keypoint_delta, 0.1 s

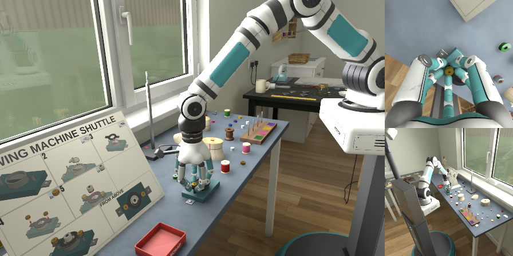R -10 456 723, 0 100 0, 66 0 75, 27, tips 0 -22 146, 21 -6 146, 14 14 145, -15 18 146, -20 -7 146. Base. Camera 506, -1 35 94, 100 3 0

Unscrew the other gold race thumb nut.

R500501500498500497504500504t500500502i499500501m498507502r501500500l500500501
